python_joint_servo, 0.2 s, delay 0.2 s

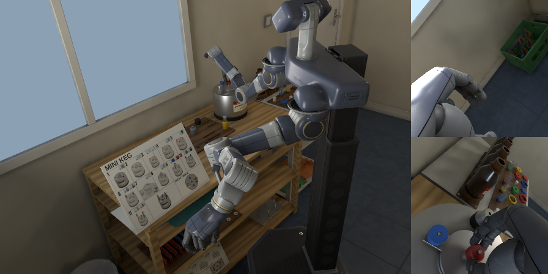R joints 65 58 -6 60 -32 -107 66, 247 -733 216, 1 0 -100, -76 -65 -1, 17, tips 15 30 124, 24 62 125, 7 62 125, -10 42 56, -22 42 51. L joints 3 73 69 97 -39 -99 -64, 445 502 257, 0 0 -100, -95 -33 0, 45, tips 15 -17 124, 24 -76 126, 7 -77 125, -10 -40 66, -21 -40 60. Torso joints 601. Base. Camera 406 1125 979, 1 -85 -52, -100 4 -8
right.servo_j([1.127, 1.013, -0.108, 1.053, -0.552, -1.865, 1.155])
right.gripper.move(0.017)
right.move_thumb(0.015, 0.030, 0.124)
right.move_index(0.024, 0.062, 0.125)
right.move_middle(0.007, 0.062, 0.125)
right.move_ring(-0.010, 0.042, 0.056)
right.move_little(-0.022, 0.042, 0.051)
left.servo_j([0.048, 1.275, 1.203, 1.690, -0.672, -1.722, -1.125])
left.gripper.move(0.045)
left.move_thumb(0.015, -0.017, 0.124)
left.move_index(0.024, -0.076, 0.126)
left.move_middle(0.007, -0.077, 0.125)
left.move_ring(-0.010, -0.040, 0.066)
left.move_little(-0.021, -0.040, 0.060)
torso.move(0.601)
base.move(0.000, 0.000, 0.000)

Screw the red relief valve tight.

right.servo_j([1.061, 1.281, 0.021, 0.525, -0.667, -2.006, 1.772])
right.gripper.move(0.002)
right.move_thumb(0.018, 0.047, 0.119)
right.move_index(0.023, 0.054, 0.123)
right.move_middle(0.006, 0.055, 0.122)
right.move_little(-0.021, 0.041, 0.052)
left.servo_j([0.049, 1.276, 1.203, 1.692, -0.672, -1.724, -1.127])
left.gripper.move(0.044)
left.move_ring(-0.010, -0.041, 0.065)
